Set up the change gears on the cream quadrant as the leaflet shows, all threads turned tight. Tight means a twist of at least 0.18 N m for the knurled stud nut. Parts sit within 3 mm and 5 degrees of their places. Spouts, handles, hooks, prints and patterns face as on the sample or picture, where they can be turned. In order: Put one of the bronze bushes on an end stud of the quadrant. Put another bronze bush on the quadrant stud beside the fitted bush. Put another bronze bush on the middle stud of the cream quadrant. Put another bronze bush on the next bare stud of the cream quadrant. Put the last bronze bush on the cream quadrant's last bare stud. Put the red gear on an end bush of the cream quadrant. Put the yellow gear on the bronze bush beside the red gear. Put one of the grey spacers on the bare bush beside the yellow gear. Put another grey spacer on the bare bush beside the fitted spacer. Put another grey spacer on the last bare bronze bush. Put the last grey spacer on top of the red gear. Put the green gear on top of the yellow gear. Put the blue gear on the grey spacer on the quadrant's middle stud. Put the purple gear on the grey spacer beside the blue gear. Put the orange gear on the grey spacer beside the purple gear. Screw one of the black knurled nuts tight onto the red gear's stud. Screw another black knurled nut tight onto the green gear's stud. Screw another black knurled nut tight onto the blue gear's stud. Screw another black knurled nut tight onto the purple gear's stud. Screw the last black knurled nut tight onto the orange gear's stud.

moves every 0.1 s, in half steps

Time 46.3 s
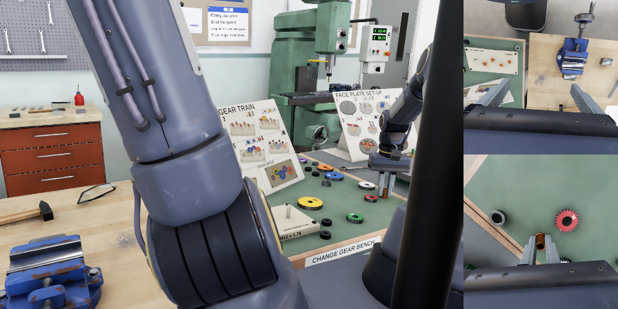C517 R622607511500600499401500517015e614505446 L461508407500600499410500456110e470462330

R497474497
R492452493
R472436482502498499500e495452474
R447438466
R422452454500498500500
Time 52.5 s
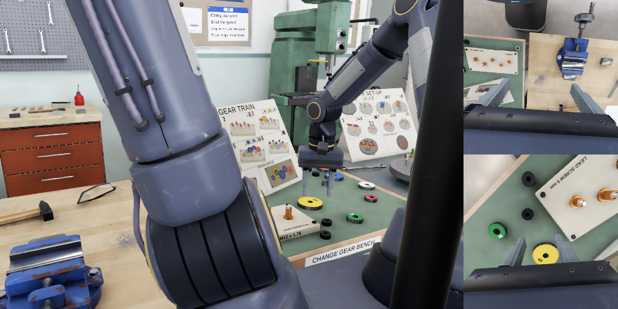C517 R562593476500600500401500512054e591478429 L461508407500600500410500456110e470462330

R602506559500502500500
R602506559
R600506556501502498500
R600504556501504498500
R600506558
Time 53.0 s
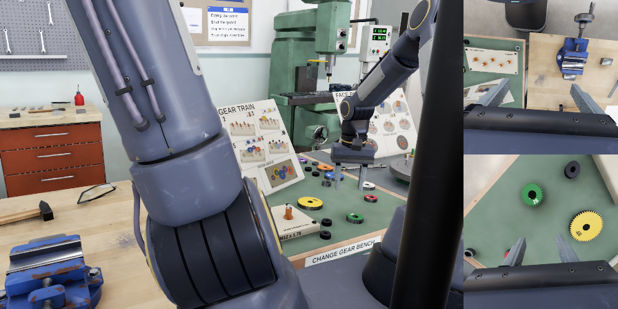C517 R588594492500600500401500514054e602484434 L461508407500600500410500456110e470462330

R600506558e543538523
R595508554502502501500
R577512543
R554516530500504500500
R529514515
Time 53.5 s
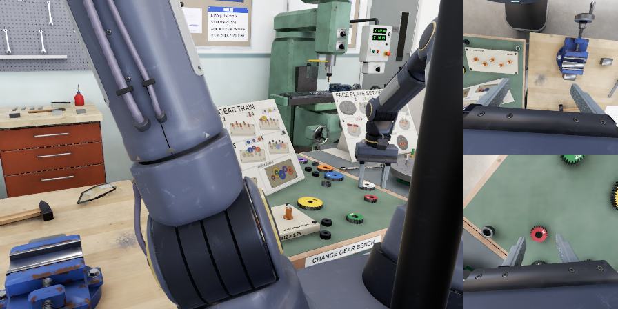C517 R608598504499600499401500517054e611493439 L461508407500600500410500456110e470462330

R513506506
hold
hold
hold
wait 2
R497498497
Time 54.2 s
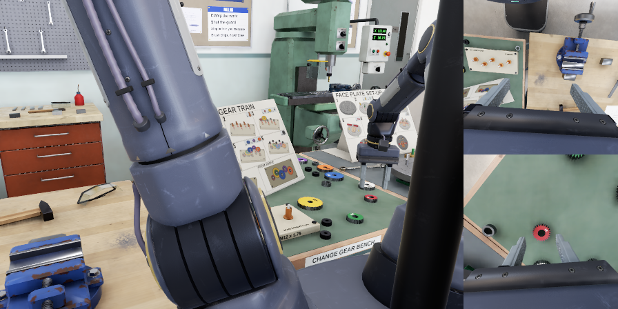C517 R609598504500600500401500517054e611494440 L461508407500600499410500456110e470462330

hold
hold
hold
R499512498
R497526497
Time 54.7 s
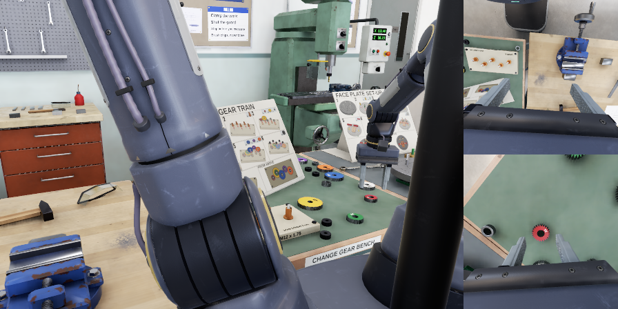C517 R609599504500600500401500517054e611495441 L461508407500600499410500456110e470462330

R499536498
R499534498500500500488
R501530498
R501522498
hold
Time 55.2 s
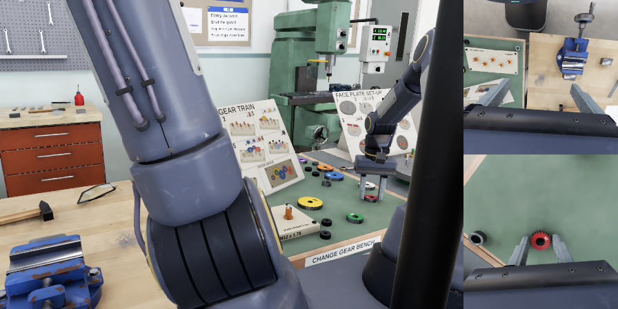C517 R609608504500600499401500517042e611499444 L461508407500600499410500456110e470462330

R499502498
hold
R499498498502500499460
R501498498502500499460
R501498498500500500490
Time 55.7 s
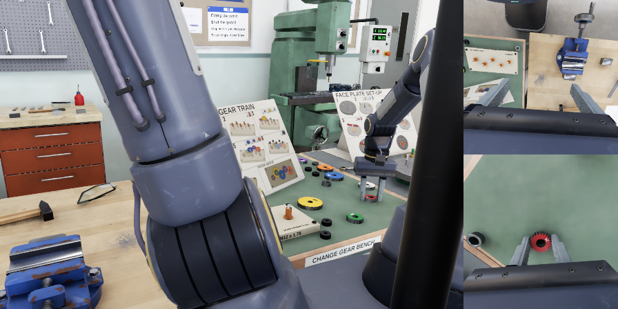C517 R608609504500600500401500517038e611499444 L461508407500600499410500456110e470462330

R501498498500500500490
R499498498500500500490
hold
hold
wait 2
R501476498
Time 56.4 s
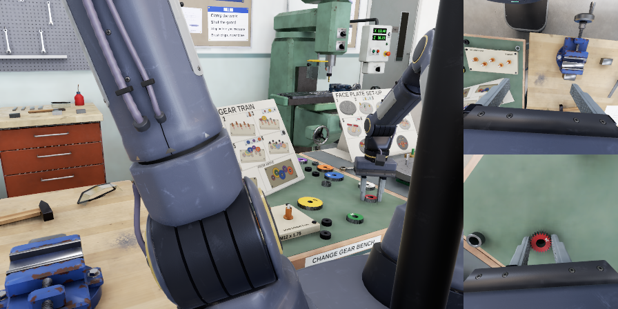C517 R608608504500600500401500517038e611499444 L461508407500600499410500456110e470462330

R499452498
R488424492500498500500
R473410484
R452418472
R433442460
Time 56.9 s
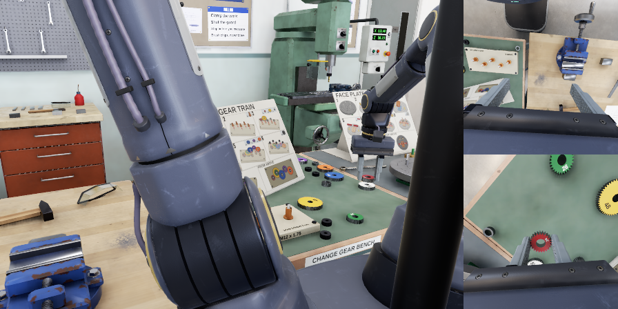C517 R601590500500600500401500516038e608488436 L461508407500600499410500456110e470462330

R414468450500498500500
R407488446
R406498444
R406498444499498502500
R404498443
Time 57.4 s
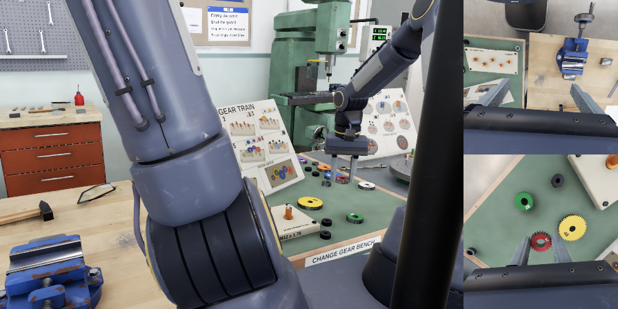C517 R577587487500600500401500514038e600480430 L461508407500600499410500456110e470462331

R402498443
R403498445500498500500e466490494
R405498446
R405500446
R404500443
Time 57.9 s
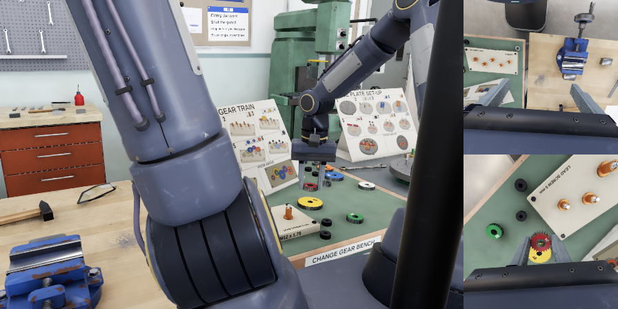C517 R552587472500600500401500513038e590476427 L461508407500600499410500456110e470462330

R406498444500498500500
R405498446
R403498445
R403500445499498502500
R404498443
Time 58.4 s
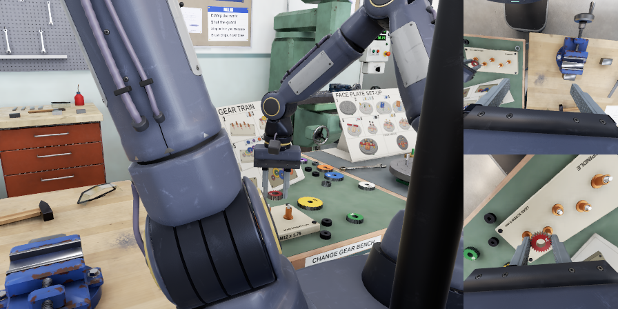C517 R526588458500600500401500512038e576476426 L461508407500600499410500456110e470462330

R404498443
R407498446500498500500
R405500446e438516492
R412504450
R422510454
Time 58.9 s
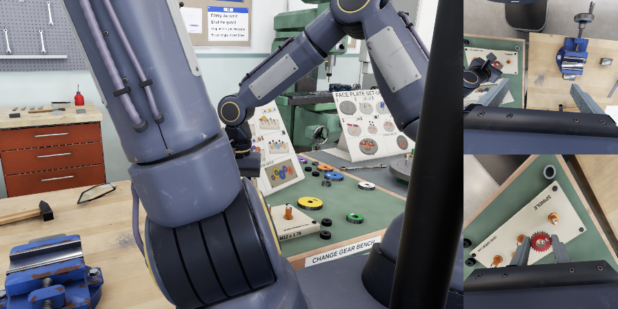C517 R502588445500600500401500511038e560479423 L461508407500600500410500456110e470463330

R443516465499498502500
R467520478
R488512490
R499504498
hold
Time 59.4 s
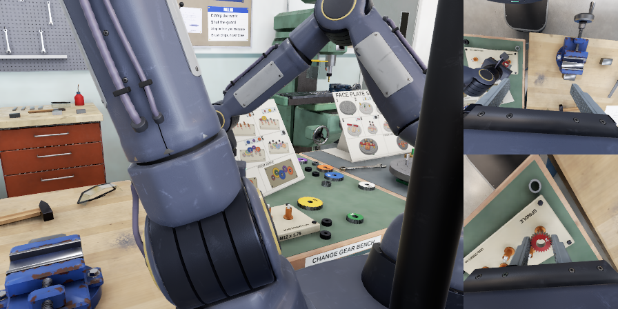C517 R495592441500600500400500510038e552482422 L461508407500600500410500456110e470463330

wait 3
R504498499
hold
R504500499
hold
hold
